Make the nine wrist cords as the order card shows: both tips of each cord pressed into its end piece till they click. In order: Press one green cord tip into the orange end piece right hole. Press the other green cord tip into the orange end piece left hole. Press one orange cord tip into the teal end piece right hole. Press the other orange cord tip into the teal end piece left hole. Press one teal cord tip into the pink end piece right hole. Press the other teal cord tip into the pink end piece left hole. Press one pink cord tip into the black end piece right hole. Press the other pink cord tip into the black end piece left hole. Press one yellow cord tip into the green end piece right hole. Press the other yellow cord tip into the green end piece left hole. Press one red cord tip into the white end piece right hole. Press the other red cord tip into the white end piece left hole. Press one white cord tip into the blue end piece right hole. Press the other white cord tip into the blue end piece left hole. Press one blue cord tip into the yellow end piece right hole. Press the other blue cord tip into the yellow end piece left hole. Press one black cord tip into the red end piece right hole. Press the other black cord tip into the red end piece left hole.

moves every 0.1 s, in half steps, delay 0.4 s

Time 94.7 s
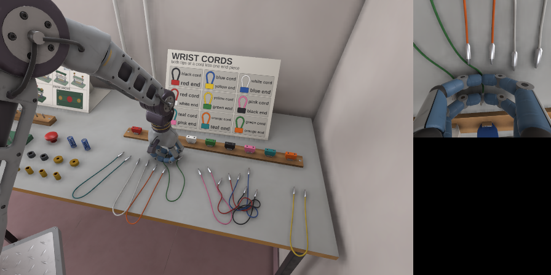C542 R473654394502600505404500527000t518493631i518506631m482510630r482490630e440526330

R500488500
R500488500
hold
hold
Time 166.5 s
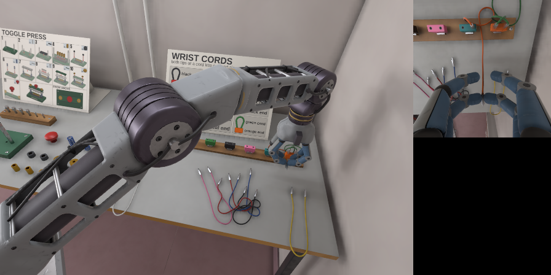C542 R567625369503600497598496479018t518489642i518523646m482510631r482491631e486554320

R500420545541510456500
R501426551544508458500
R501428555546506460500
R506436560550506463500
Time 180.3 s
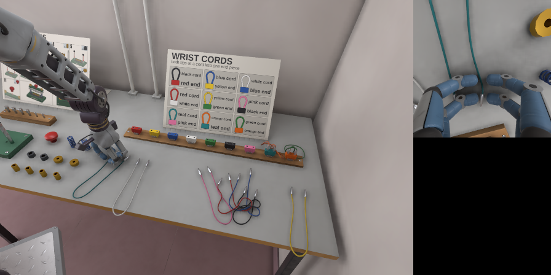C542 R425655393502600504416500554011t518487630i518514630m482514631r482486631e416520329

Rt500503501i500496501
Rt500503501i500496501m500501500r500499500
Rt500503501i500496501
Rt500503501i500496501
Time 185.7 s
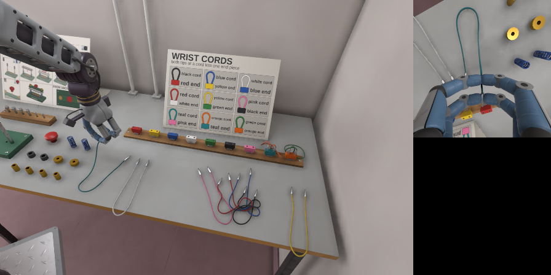C542 R425631393503600504416500554000t518493631i518505630m482509630r482491631e414512315

Rt500516487i500476481m500476482r500524482
Rt500517487r500525481
Ri500475480m500475481
Rt500518486i500475479m500474480r500526480
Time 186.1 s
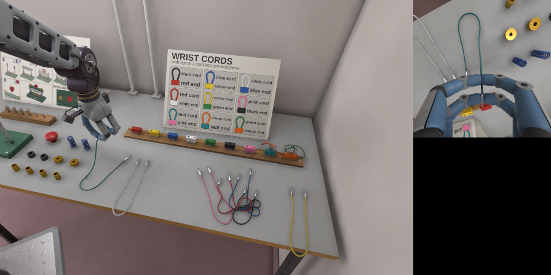C542 R425628393503600504416500554000t518493631i518505630m482509630r482491631e414512313

Rt500517497i500491501r500526479
Rt500500508i500508506
Rt500495508i500508506
Rt500492506i500509506
hold
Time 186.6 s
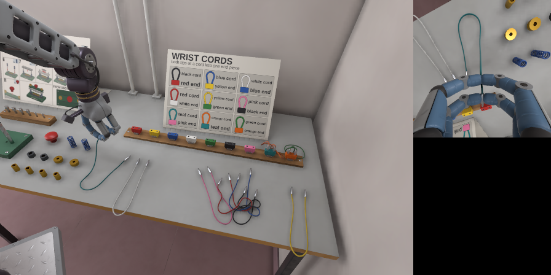C542 R425628393503600504416500554000t518494631i518505631m482509630r482491631e414512313

Ri500506505
Ri500506504
Ri500506504
hold
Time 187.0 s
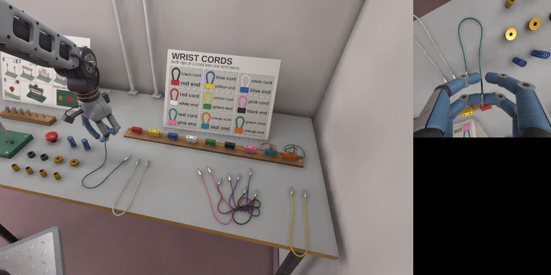C542 R425628393503600504416500554008t518490641i518515639m482509630r482491630e414512314

hold
R499472484508504499500
R499442468516510499500
R495410448528522499500
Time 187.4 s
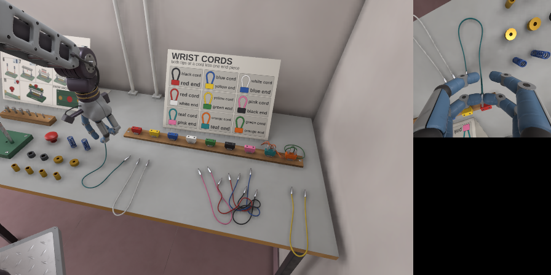C542 R425628393503600504416500554016t518489642i518521645m482509630r482491630e414512314

R493400438536530500500
R488380431545532502500
R485374436549528504500
R488368451554528507500
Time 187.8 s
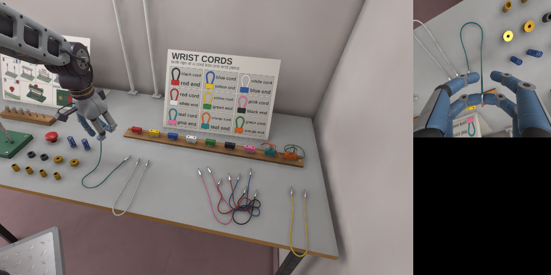C542 R425621389503599511419496558017t518489642i518523645m482509630r482491630e413509306

R495370470554530509500
R511378496553532513500
R527388518547534514500
R540404534542534517500
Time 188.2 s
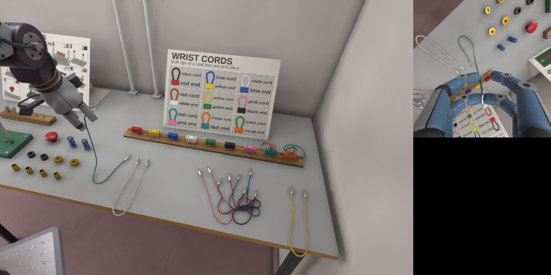C542 R423596377507591542432474569017t518489642i518523645m482509630r482491630e408503269

R545418539538534520500
R545434537536532520500
R540444534532530521500
R531452529530526521500
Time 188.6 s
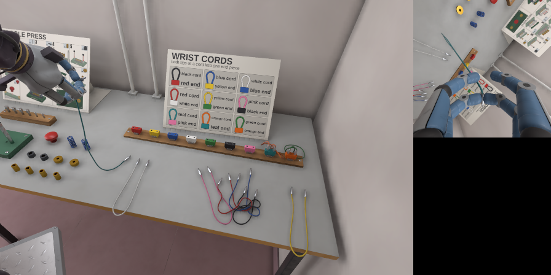C542 R426571378512572568452444568017t518489642i518523645m482509630r482491630e404507244

R524454524530524523500
R517456515532522523500
R512454508533520525500
R512456500531520529500
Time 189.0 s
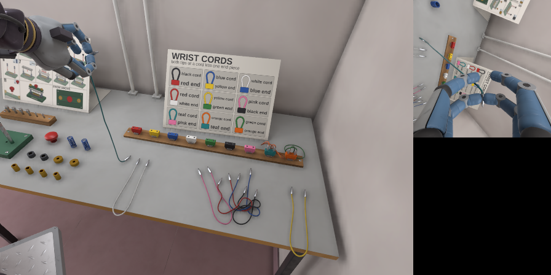C542 R435557385519557580477423560017t518489642i518523645m482509630r482491630e402507244

R519458495530522535500
R532468488535520525500
R542478483538516508500
R555486476532518511500
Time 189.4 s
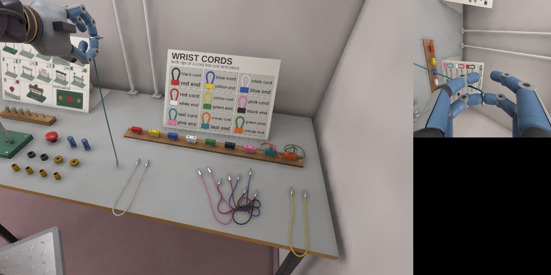C542 R438548388523542588499410543017t518489642i518523645m482509630r482491630e402507243

R566488472525524528500
R580492470523530537500
R591498464522532533500
R605502460523534529500
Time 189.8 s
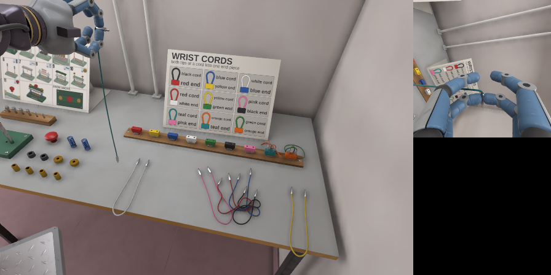C542 R445541386529524593517403519017t518489642i518523645m482509630r482491630e399508240

R616502454527534526500
R629502449528536524500
R640502443528538522500
R646502442530540521500
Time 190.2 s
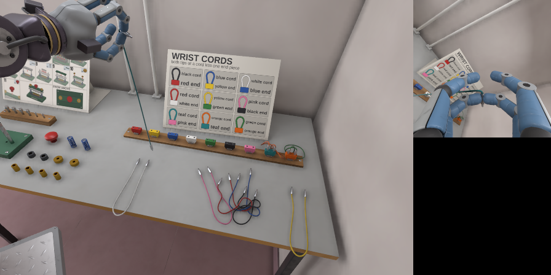C542 R461540379543517589540408498017t518489642i518523645m482509630r482491630e394509241

R648502442532538521500
R648502442532536519500
R648502442533532517500
R648502442535530514500
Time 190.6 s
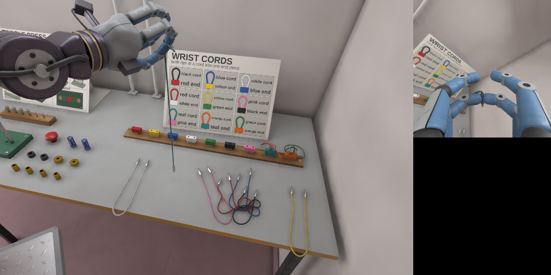C542 R487540369561509579551419470017t518489642i518523645m482509630r482491630e391507249

R649502444535528512500
R641502445536526510500
R629502449536522508500
R616504456538516506500
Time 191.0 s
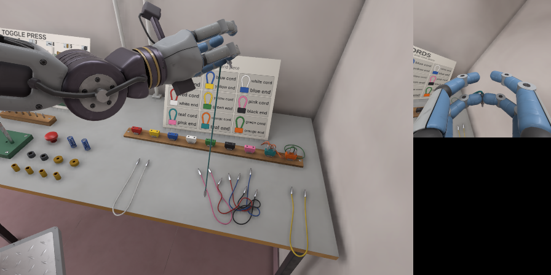C542 R517540357576502565551437442017t518489642i518523645m482509630r482491630e397504263

R605502460539512503500
R593504464539508503500
R580502470539506501500
R567502476535504500500
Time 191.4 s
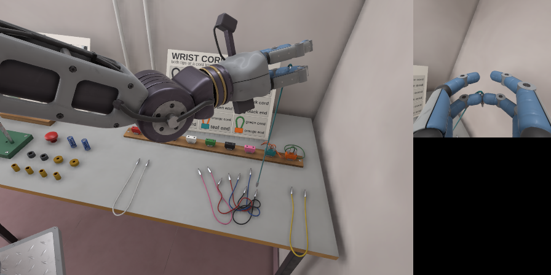C542 R545540346585494552545458421017t518489642i518523645m482509630r482491630e413503274

R555502478531502501500
R542502483524500500500
R531502489516500499500
R517500495
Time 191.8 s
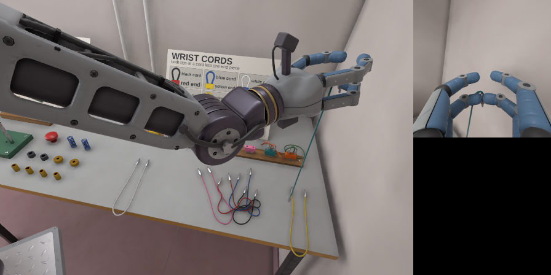C542 R563540339588483545542482411017t518489642i518523645m482509630r482491630e429505280

hold
hold
hold
hold
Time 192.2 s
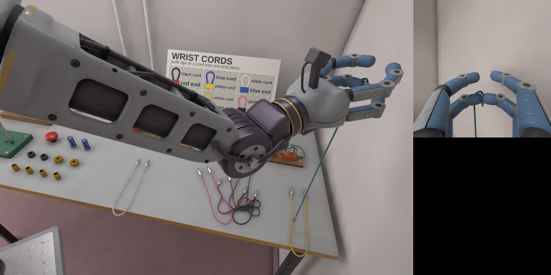C542 R571540336588476542542495409017t518489642i518523645m482509630r482491630e438508282

hold
hold
hold
R500512502500500502500
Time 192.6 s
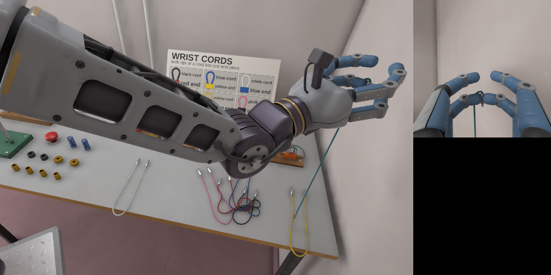C542 R571540336588476542542495409017t518489642i518523645m482509630r482491630e439508282

R499528506
R495554519499496506500
R492572534497492509500
R485576564497488507500
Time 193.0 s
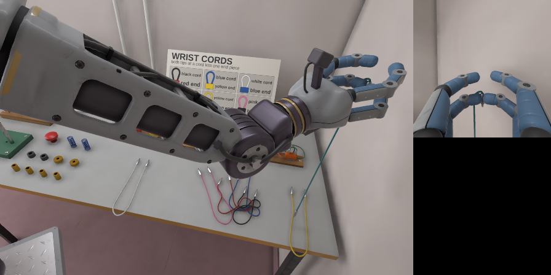C542 R571540336588476542542495409017t518489642i518523645m482509630r482491630e439508282

R479566593499484504500
R475548614500480500500
R474532620502480498500
R472522622503480495500
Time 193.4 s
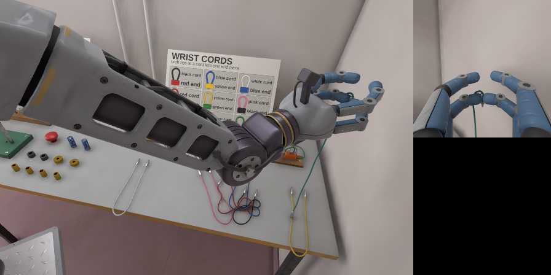C542 R570552341587481545545496411017t518489642i518523645m482509630r482491630e443509284

R471520625505478493500
R473518624505478493500
R473518624505480493500
R473518624507480493500
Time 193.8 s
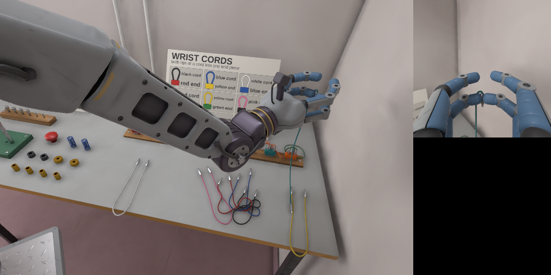C542 R565561364581480555556496417017t518489642i518523645m482509630r482491630e449513293

R474528618507482493500
R479558589502486498500
R485590553496490503500
R494616521493494507500
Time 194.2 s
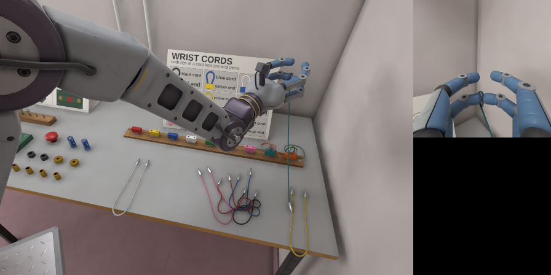C542 R559564390571474565567496426017t518489642i518523645m482509630r482491630e455519304

R497624507492498512500
R500628500490500514500
R500628498488500514500
R499630496488500514500
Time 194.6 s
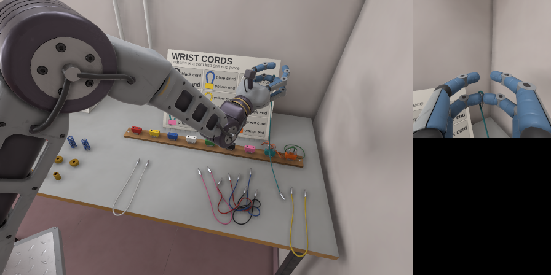C542 R555578406565474571573496432017t518489642i518523645m482509630r482491630e461528316

R495624493486500515500
R489612486486500515500
R484590478488500514500
R484562478492500512500
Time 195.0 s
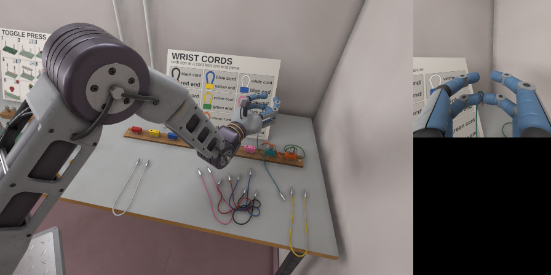C542 R555604406567485573573498432017t518489642i518523645m482509630r482491630e468537322

R487534484495500507500
R492516491
hold
hold
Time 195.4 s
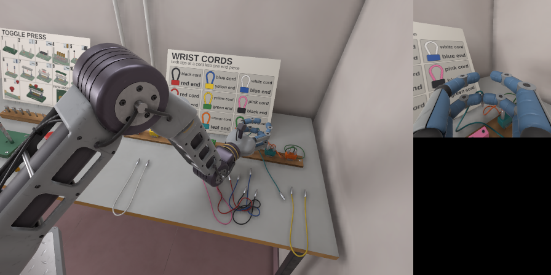C542 R553625403568497574574500432017t518489642i518523645m482509630r482491630e474545326

hold
hold
hold
hold
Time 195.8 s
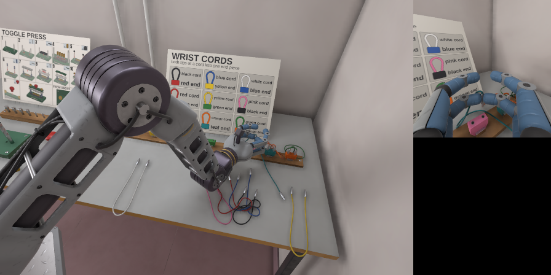C542 R551629401568500574574500432017t518489642i518523645m482509630r482491630e474546326

R498512498
R497522496498502500500
R497526496
R500518498500500500500
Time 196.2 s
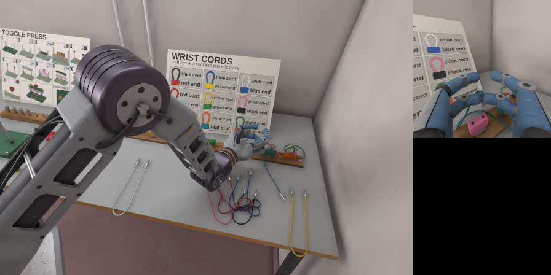C542 R551628402568500574574500432017t518489642i518523645m482509630r482491630e474546326

R500518500
R500516500
R500514500
R502512500
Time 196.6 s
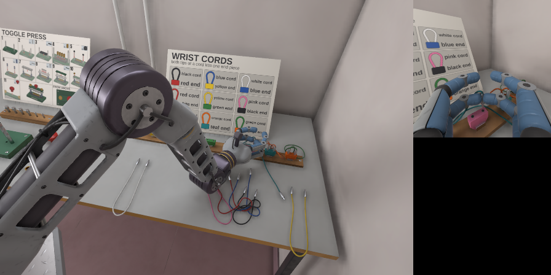C542 R551632401568501573573500432017t518489642i518523645m482509630r482491630e475548327

R500512500
hold
hold
R500514500
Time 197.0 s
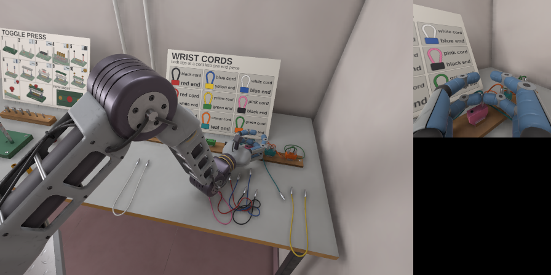C542 R551635401568500573573500432017t518489642i518523645m482509631r482491630e477550328

R500520498
R500524498
R500524500
R500518500
hold
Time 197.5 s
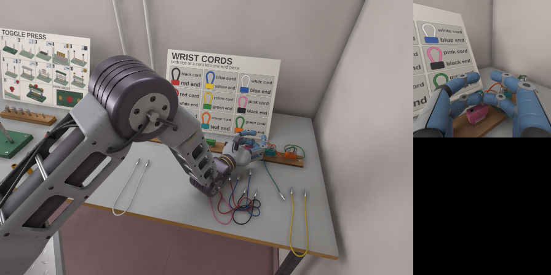C542 R551635401568500573573500432017t518489642i518523645m482509631r482491630e477551328

hold
R500508500t500498489i500491485m500506500r500494500
R500502500t500494489i500494485m500511500r500489500
R500500500m500513500r500487500
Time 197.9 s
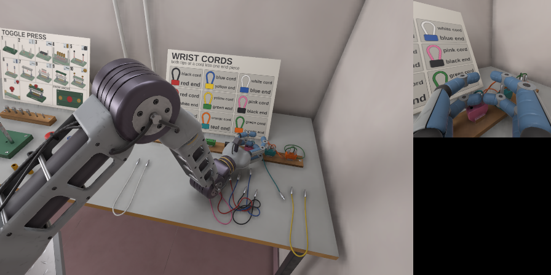C542 R551637401568500573573500432017t518489642i518523645m482509630r482491630e478552329

R500496500i500502496m500510501r500490501
Rm500502500r500498500
R500498498m500498500r500502500
R498498498
R495498495
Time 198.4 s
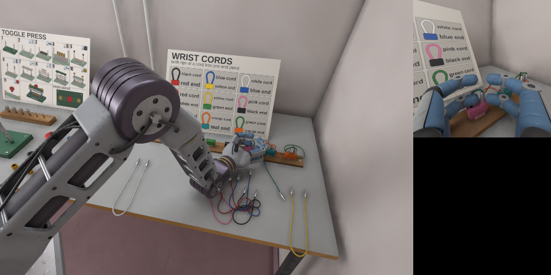C542 R551637401568501573573500432014t518485631i518515631m482516630r482484630e477552329

R488496488
R480494479
R480492479
R483488483
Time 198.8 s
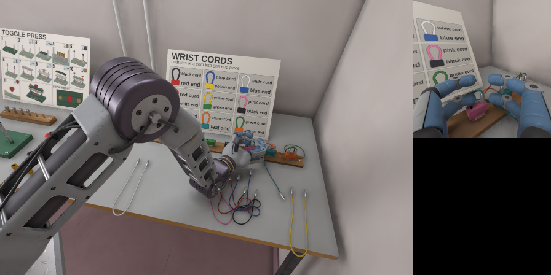C542 R551637401568500573573500432018t518483631i518517631m482518630r482482630e477551328

R484482480498500502500
R484476476496502503500
R490468477492502501500
R497464482484502499500
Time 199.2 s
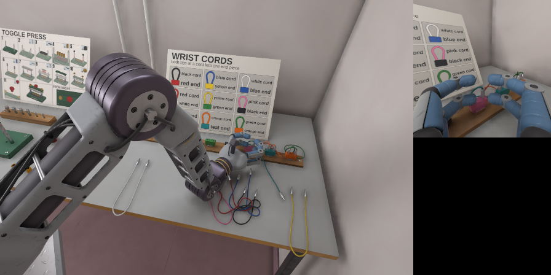C542 R548636397568501573573500432018t518483631i518517631m482518630r482482630e476549327

R504456487467502499500
R509454490451502500500
R511452492443498502500
R513456494443496502500
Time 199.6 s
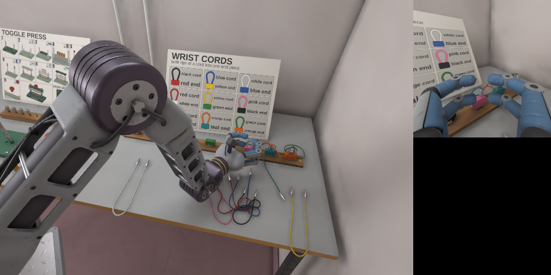C542 R545631393569503573573499431018t518483631i518517631m482518630r482482630e473543324

R513456494443494502500
R515456493444492504500
R516456489441488502500
R518460485441484502500
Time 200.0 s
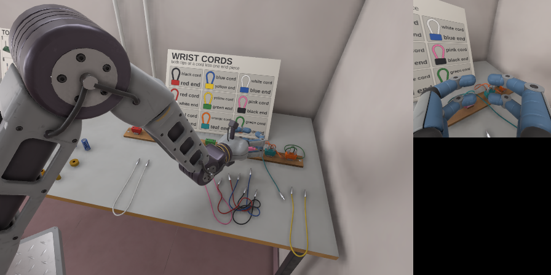C542 R546623391569523568572479434018t518483631i518517631m482518630r482482630e463529315

R515468483453488510500
R517474481467500518500
R520480474465498520500
R523486468454486518500
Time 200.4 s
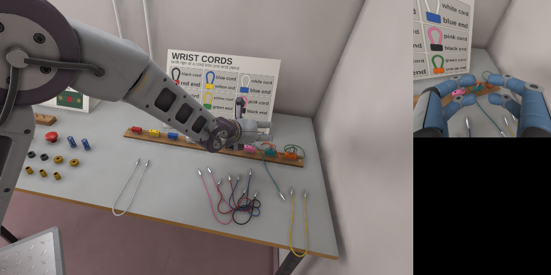C542 R549615389565549558576456451018t518483631i518517631m482518630r482482630e454521309

R523494466448478519500
R521500466449478523500
R521506466452478527500
R520508464456478530500
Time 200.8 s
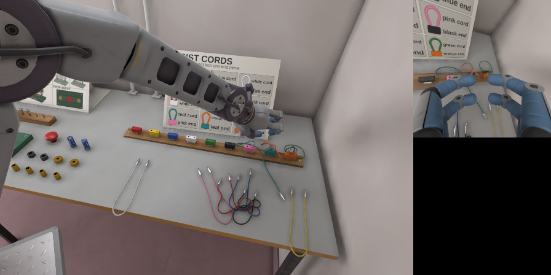C542 R552610385557569544582452469018t518483631i518517631m482518630r482482630e453519306

R520510464459478533500
R520510464464476537500
R519512466468476536500
R515510469473480533500
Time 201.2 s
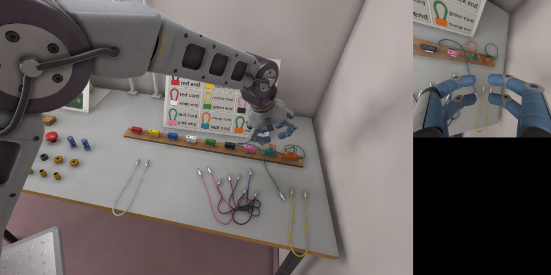C542 R556610377540588524591459498018t518483631i518517631m482518630r482482630e460524309

R510510478480484526500
R507508485489490518500
R505504491494494511500
hold
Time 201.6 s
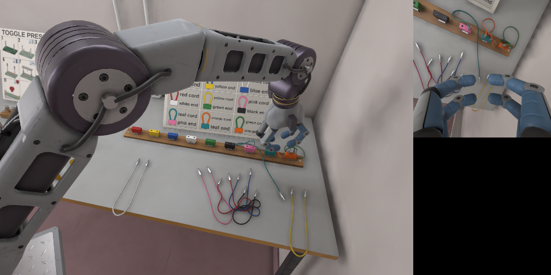C542 R560612369515599504596484522018t518483631i518517631m482518630r482482630e473536314

hold
hold
hold
hold
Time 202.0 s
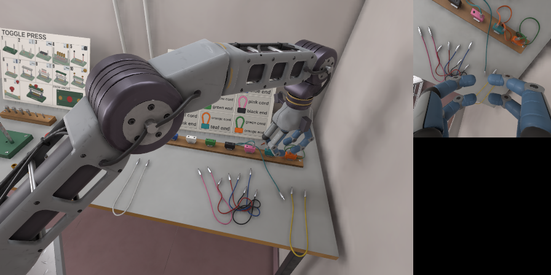C542 R561613366502600495595500531018t518483631i518517631m482518630r482482630e481546317

hold
R500500502
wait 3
R502512498500502498500
R505530495502502498500
